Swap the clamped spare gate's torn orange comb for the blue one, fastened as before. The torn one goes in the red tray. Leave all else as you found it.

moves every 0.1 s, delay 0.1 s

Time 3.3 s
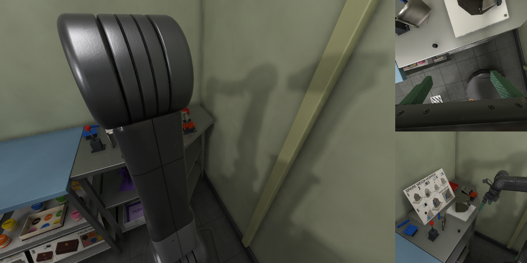C536 R441598383479597515597518518110e483511292

hold
B504502500
B515506500
B529511500
B542516500
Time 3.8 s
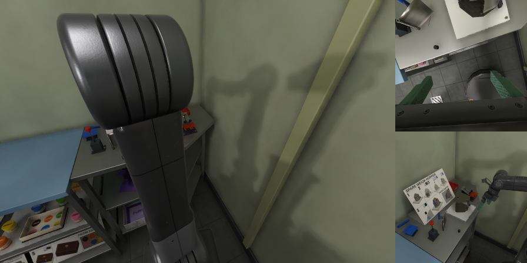C536 R439598384479597515597518518110e482511293

B550519500
B554520500
R500500500 B552519500
B546518500
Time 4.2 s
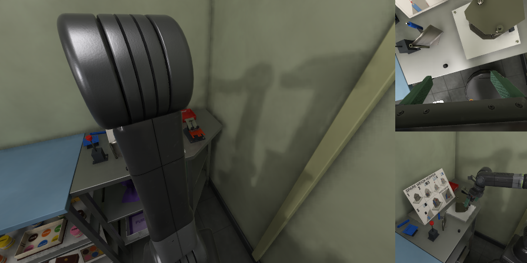C536 R444598382479597515597518519110e489510289

B536514500
B524509500
B510504500
hold
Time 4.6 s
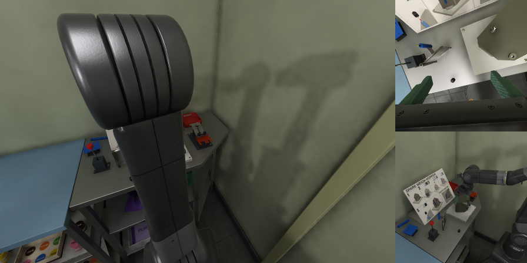C537 R440601381480597515597518518110e484513289

hold
hold
hold
hold
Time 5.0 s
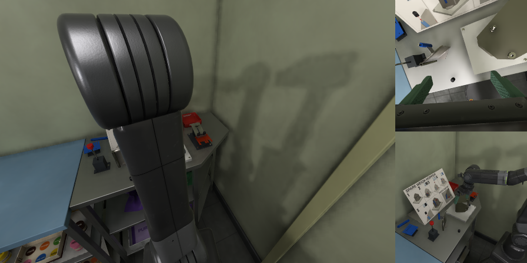C535 R443597384479597515596518520110e487509294

hold
hold
R503500501499506501500
R507500503499513501492
R512501506498524502500
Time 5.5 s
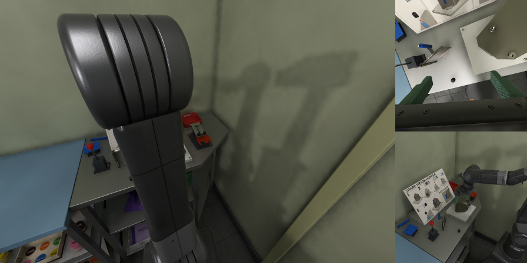C535 R444597384479597515597518516110e487509293

R516501508497534504484
R521501511497542506500
R524502512497548507493
R524502512497550508500
